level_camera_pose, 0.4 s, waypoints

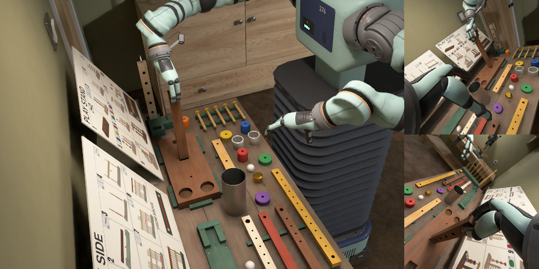R -134 608 902, 0 100 -1, 30 -1 -95, 13, tips 13 26 104, 17 51 105, 4 51 105. L 158 620 708, -11 95 29, 97 16 -17, 81, tips 13 10 103, 18 -89 104, 3 -90 105. Base. Camera 882, -6 64 77, 100 9 0
R467652476500600499530499405013t500500500i500500500m500500500 L540655427489595529597516483081t500500500i500500500m500500500 B500500500

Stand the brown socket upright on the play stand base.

R466652475500600499530499405000t501516494i499490496m500494497
